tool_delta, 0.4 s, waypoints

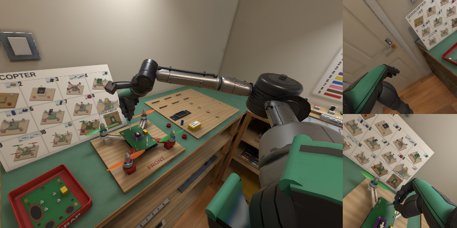R -137 310 469, 1 100 4, -70 -3 72, 4, tips 16 36 124, 23 55 125, 6 55 125, -10 43 56, -22 42 51. L -464 218 -37, -1 100 1, 71 1 -71, 96, tips 15 12 123, 21 -106 124, 4 -106 125, -13 -107 122, -28 -104 102. Base. Head -46 26. Camera 1303, 5 52 85, 99 -10 0

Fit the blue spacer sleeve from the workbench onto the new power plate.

R497503508500500500496t501513495i499494498m500493498r500499500l501499500 L500500500 B500500500 E501500
